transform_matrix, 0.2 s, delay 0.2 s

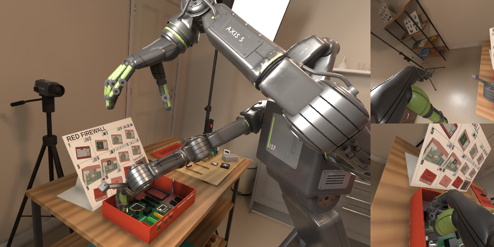R 601 -135 38, 1 -7 -100, 26 -96 7, 11, tips 15 34 124, 24 59 125, 6 60 125, -10 43 56, -22 41 51. L 578 122 478, 0 0 -100, -100 0 0, 96, tips 15 12 123, 21 -106 124, 4 -106 125, -13 -107 122, -28 -104 102. Base. Camera 610 605 568, -26 -93 -25, -97 24 11
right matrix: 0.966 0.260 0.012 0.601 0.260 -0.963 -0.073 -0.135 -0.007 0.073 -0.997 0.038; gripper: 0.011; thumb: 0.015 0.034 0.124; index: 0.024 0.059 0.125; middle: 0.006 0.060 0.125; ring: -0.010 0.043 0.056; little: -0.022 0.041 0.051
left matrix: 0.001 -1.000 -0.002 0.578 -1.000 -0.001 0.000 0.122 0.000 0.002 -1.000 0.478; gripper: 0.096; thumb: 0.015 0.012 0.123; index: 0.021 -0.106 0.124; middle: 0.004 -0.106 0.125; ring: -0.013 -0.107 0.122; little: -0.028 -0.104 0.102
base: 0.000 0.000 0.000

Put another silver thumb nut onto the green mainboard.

right matrix: 0.961 0.275 -0.002 0.600 0.275 -0.961 -0.026 -0.134 -0.009 0.024 -1.000 0.053; gripper: 0.017; thumb: 0.014 0.030 0.124; index: 0.024 0.061 0.125; middle: 0.006 0.063 0.125; little: -0.021 0.041 0.051
